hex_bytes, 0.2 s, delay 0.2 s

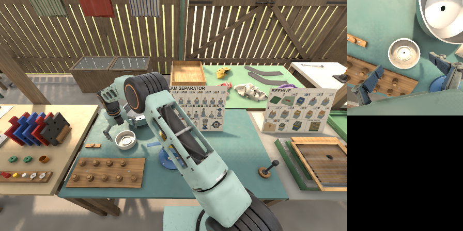R -292 683 499, 1 100 -1, 77 -1 64, 138. Base. Camera 766, 0 73 69, 100 0 0

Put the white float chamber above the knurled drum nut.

8037FE8057FF80680E000800800800
